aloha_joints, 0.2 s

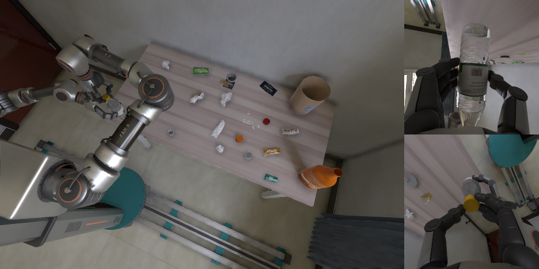R joints 98 23 -90 101 -82 91 116, 457 -47 218, 0 0 -100, -79 61 0, 21, tips 0 -20 144, 23 14 146, 0 19 146, -23 78 145. L joints 41 36 -65 108 -98 38 55, 449 -49 85, 12 -87 -48, 99 14 0, 49, tips 0 36 144, 23 -28 146, 0 -30 146, -23 -28 146. Torso joints 592. Base. Camera 136 -627 1005, 32 11 -94, 30 -95 -1
[0.722, 0.628, -1.127, 1.879, -1.715, 0.671, 0.967, 0.38, 0.000, 0.036, 0.144, 0.023, -0.028, 0.146, 0.000, -0.030, 0.146, -0.023, -0.028, 0.146, 1.711, 0.400, -1.574, 1.765, -1.437, 1.597, 2.024, 0.16, 0.000, -0.020, 0.144, 0.023, 0.014, 0.146, 0.000, 0.019, 0.146, -0.023, 0.078, 0.145, 0.592, 0.000, 0.000, 0.000]

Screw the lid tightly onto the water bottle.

[0.719, 0.631, -1.125, 1.890, -1.745, 0.663, 1.007, 0.27, 0.000, 0.007, 0.136, 0.023, -0.014, 0.142, 0.000, -0.017, 0.143, -0.023, -0.014, 0.143, 1.713, 0.400, -1.574, 1.766, -1.437, 1.597, 2.046, 0.04, 0.000, 0.009, 0.129, 0.023, -0.008, 0.135, 0.000, -0.004, 0.136, -0.023, 0.077, 0.145, 0.592, 0.000, 0.000, 0.000]
